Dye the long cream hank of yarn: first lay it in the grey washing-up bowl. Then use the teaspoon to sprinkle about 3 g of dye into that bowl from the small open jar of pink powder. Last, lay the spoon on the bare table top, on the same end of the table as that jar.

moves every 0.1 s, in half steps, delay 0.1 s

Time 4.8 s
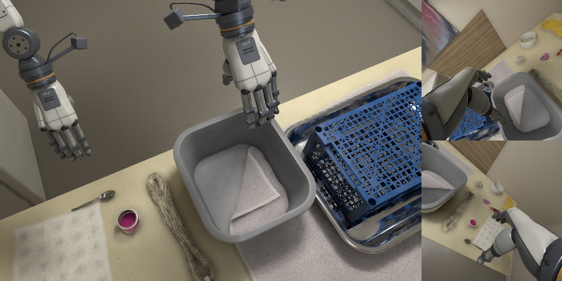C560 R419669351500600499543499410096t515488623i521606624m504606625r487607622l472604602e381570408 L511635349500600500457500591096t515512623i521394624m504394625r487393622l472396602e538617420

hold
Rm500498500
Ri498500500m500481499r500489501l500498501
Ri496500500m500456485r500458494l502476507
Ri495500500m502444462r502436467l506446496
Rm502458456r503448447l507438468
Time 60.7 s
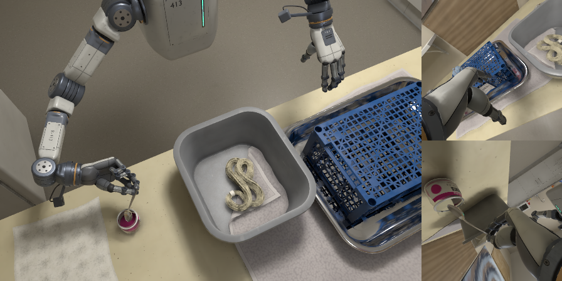C560 R444712331588500452541550576000t515540624i523553625m507553626r490543556l478542551e391696403 L570689412500600500458500591096t515512623i521394624m504394625r487393622l472396602e583664495

R493524486517500489500
R499520491512500492500
R502518496
R502518499
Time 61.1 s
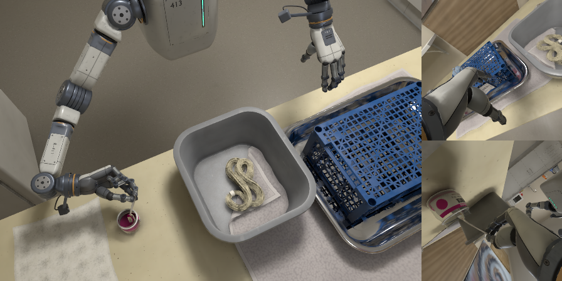C560 R443717329588498453544537581000t515540624i523553625m507553626r490543556l478542551e398695396 L570689412500600500458500591096t515512623i521394624m504394625r487393622l472396602e583664495

R503514501497502502500
R505512504492500506500
R504512507488500511500
R504512507483500514500
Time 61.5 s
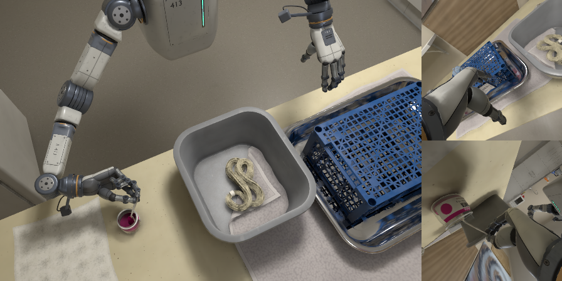C560 R444720329588498453543542580000t514540624i523552625m507553626r490543556l478542551e399696397 L570689412500600500458500591096t515512623i521394624m504394625r487393622l472396602e583664495

R504510507480500513500
R504510507480500513500
R503512508480500513500
R504512509480500513500
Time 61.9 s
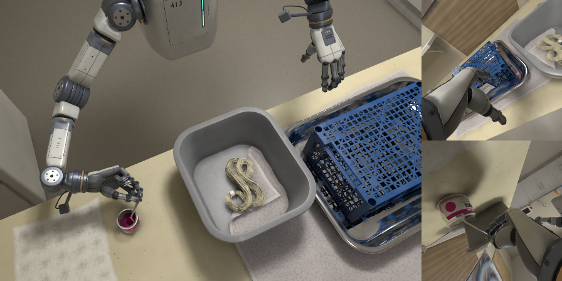C560 R445722331588501453538558572000t514540624i523552625m507553626r490543556l478542551e395698401 L570689412500600500458500591096t515512623i521394624m504394625r487393622l472396602e583664495

R506506508480500513500
R505500511480500513500
R506494513483500511500
R507486517483500511500e481500525
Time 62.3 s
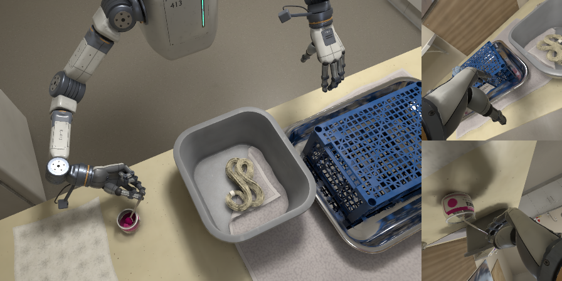C560 R446724333588503453531571563000t515540624i523553625m507553626r490543556l478542551e390698407 L570689412500600500458500591096t515512623i521394624m504394625r487393622l472396602e583664495

R508480519483500511500
R509478520483500511500t500510497m499494497
R510480522480500513500
R510482522475500517500
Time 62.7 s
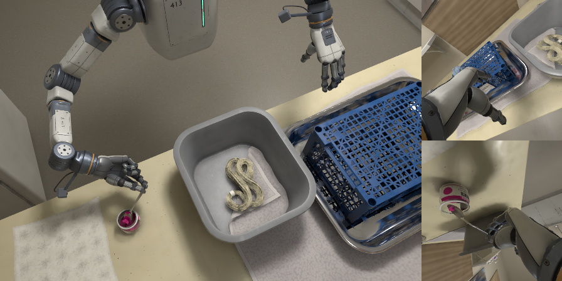C560 R448719337587505452525581553000t514540624i523552625m506552626r490543556l478542551e386697412 L570689412500600500458500591096t515512623i521394624m504394625r487393622l472396602e583664495

R511484519473500518500
R510490518477500516500
R506494513482498512500
R506494508487498509500
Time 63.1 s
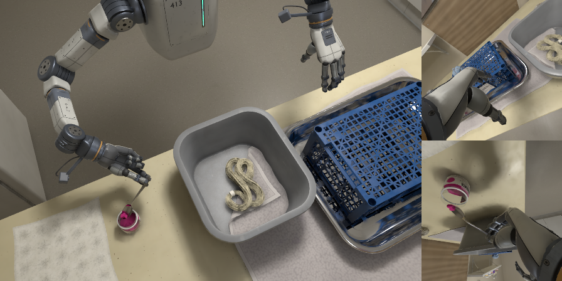C560 R450717342587507451514592537000t514540624i523553625m506552625r490543556l478542551e381695418 L570689412500600500458500591096t515512623i521394624m504394625r487393622l472396602e583664495

R503498505493500504500
hold
R500500500
R500500500500500500500
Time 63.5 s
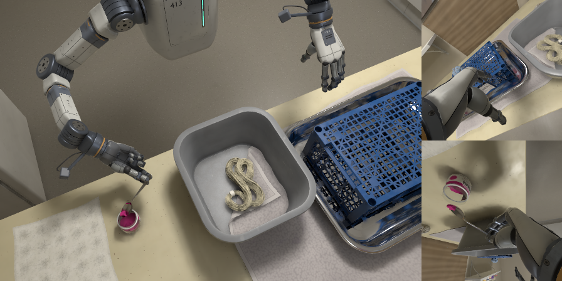C560 R451716342587507451511594532000t514540624i523553625m506552625r490543556l478542551e380694420 L570689412500600500458500591096t515512623i521394624m504394625r487393622l472396602e583664495

R500500500
hold
R501500497500502500500
R504500495502508499500
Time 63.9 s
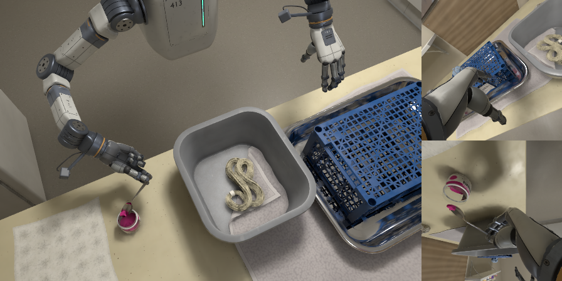C560 R451716342587507450511594532000t514540624i523553625m506552625r490543556l478542551e380694420 L570689412500600500458500591096t515512623i521394624m504394625r487393622l472396602e583664495

R509498492505516497500
R513498487507524493500
R515498483507528493500
R515498480509532492500
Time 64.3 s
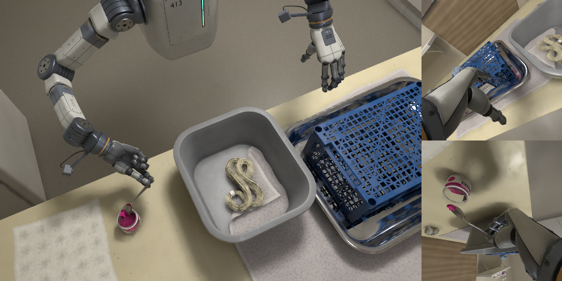C560 R453716339577506437520592534000t514540624i523553625m506552625r490543556l478542551e380695420 L570689412500600500457500591096t515512623i521394624m504394625r487393622l472396602e583664495

R513498479509532489500
R508498480513530484500
R501498480515524480500
R494498480518520476500
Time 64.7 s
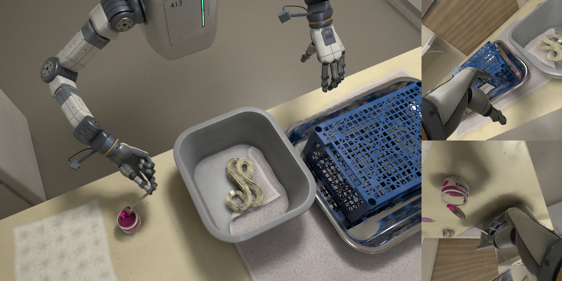C560 R454715334563505423536586536000t514540624i523553625m506552625r490543556l478542551e382697419 L570689412500600500458500591096t515512623i521394624m504394625r487393622l472396602e583664495

R489496481517516472500
R485496481518510469500
R483498485519506470500
R479496487519504470500
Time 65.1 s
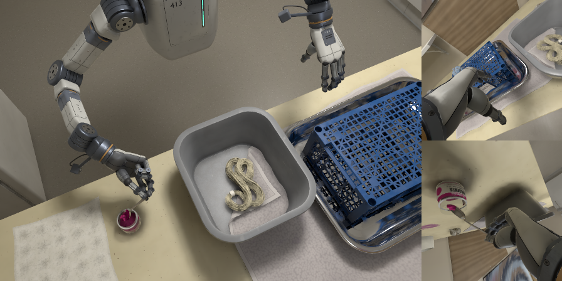C560 R451715330556503417557571542000t514540624i523553625m506552625r490543556l478542551e385701420 L570689412500600500458500591096t515512623i521394624m504394625r487393622l472396602e583664495

R478500488518500469500
R475504488516500470500
R478508488515500473500
R483510492512500478500
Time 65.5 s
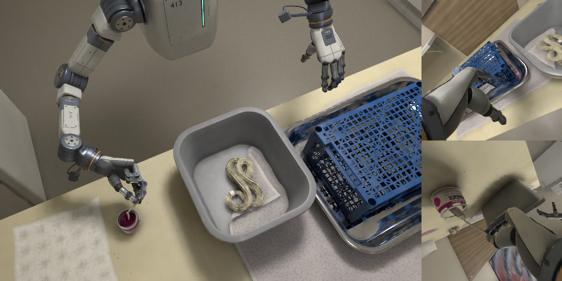C560 R446715327556501417572549549000t514540624i523552625m506552625r490543556l478542551e388704420 L570689412500600500458500591096t515512623i521394624m504394625r487393622l472396602e583664495

R488512496508500483500
R493516500
R498512501
R501506502
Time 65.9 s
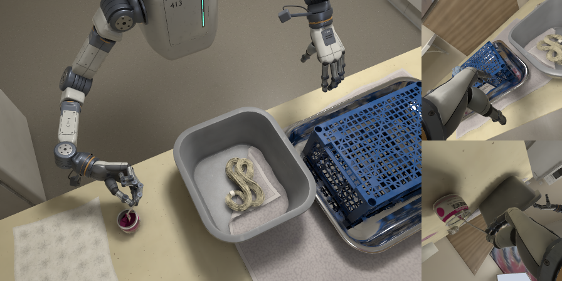C560 R444718326557499418576539552000t514540624i523552625m506552625r490543556l478542551e391707419 L570689412500600500457500591096t515512623i521394624m504394625r487393622l472396602e583664495

hold
hold
hold
hold
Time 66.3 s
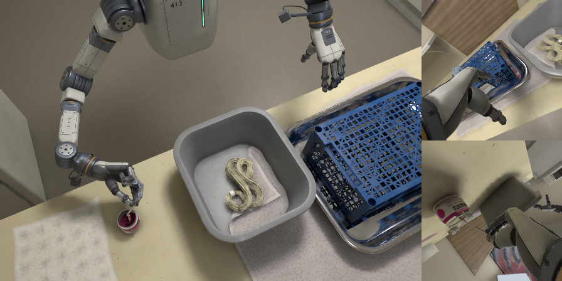C560 R444718327557499418576539552000t514540624i523552625m506552625r490543556l478542551e391707419 L570689412500600500458500591096t515512623i521394624m504394625r487393622l472396602e583664495

hold
hold
hold
hold
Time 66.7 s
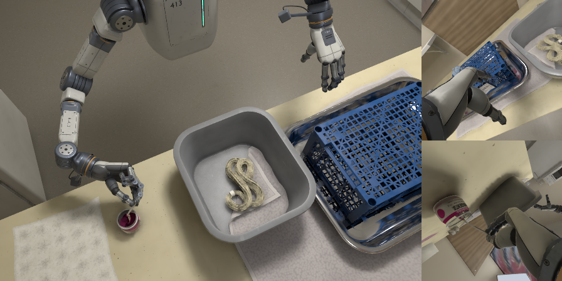C560 R444718327557499418576539552000t514540624i523552625m506552625r490543556l478542551e391707419 L570689412500600500458500591096t515512623i521394624m504394625r487393622l472396602e583664495

hold
R500500500502500499500
hold
hold
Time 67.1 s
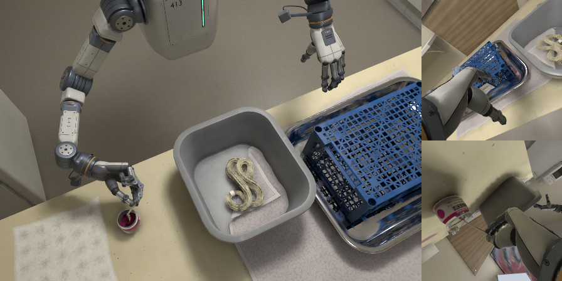C560 R444718327556500417576539552000t514540624i523552625m506552625r490543556l478542551e391707419 L570689412500600500458500591096t515512623i521394624m504394625r487393622l472396602e583664495

hold
hold
hold
hold
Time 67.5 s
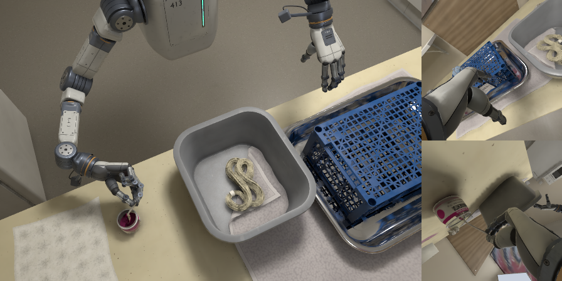C560 R444718327557500417576539552000t514540624i523552625m506552625r490543556l478542551e391707419 L570689412500600500458500591096t515512623i521394624m504394625r487393622l472396602e583664495

hold
hold
hold
hold
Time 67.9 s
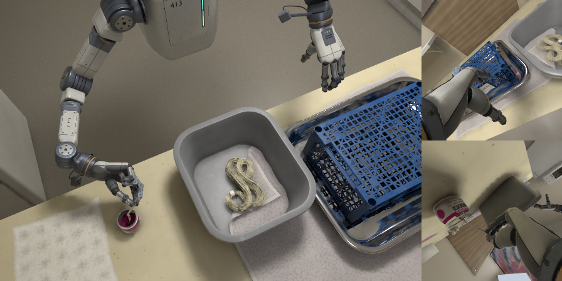C560 R444718327557500418576539552000t514540624i523552625m506552625r490543556l478542551e391707419 L570689412500600500458500591096t515512623i521394624m504394625r487393622l472396602e583664495

hold
hold
hold
hold
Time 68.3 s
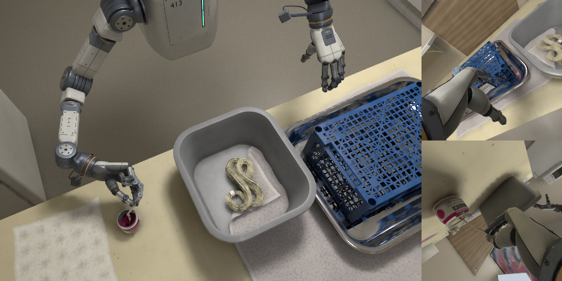C560 R444718327557500418576539552000t514540624i523552625m506552625r490543556l478542551e391707419 L570689412500600500458500591096t515512623i521394624m504394625r487393622l472396602e583664495

hold
hold
hold
hold
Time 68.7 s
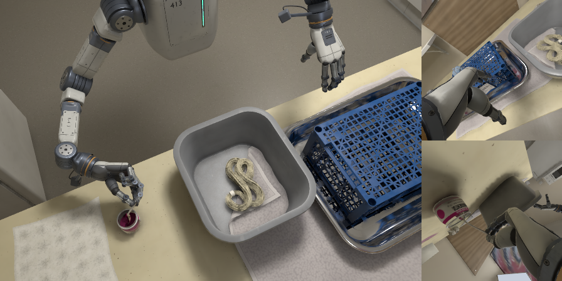C560 R444718327557500418576539552000t514540624i523552625m506552625r490543556l478542551e391707419 L570689412500600500458500591096t515512623i521394624m504394625r487393622l472396602e583664495

hold
hold
hold
hold
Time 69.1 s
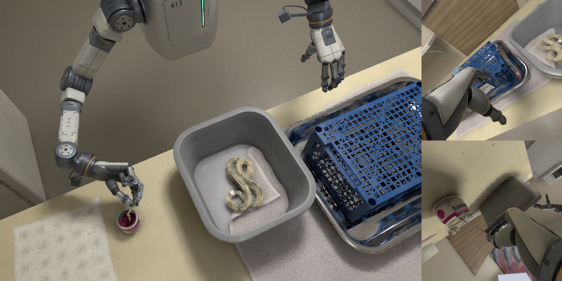C560 R444718327557500418576539552000t514540624i523552625m506552625r490543556l478542551e391707419 L570689412500600500458500591096t515512623i521394624m504394625r487393622l472396602e583664495

hold
hold
Rt500511496i499495498
hold
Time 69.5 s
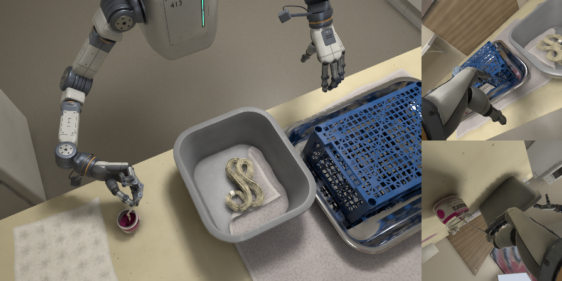C560 R444718327557500418576539552000t514540624i523552625m506552625r490543556l478542551e391707419 L570689412500600500458500591096t515512623i521394624m504394625r487393622l472396602e583664495

hold
hold
hold
hold
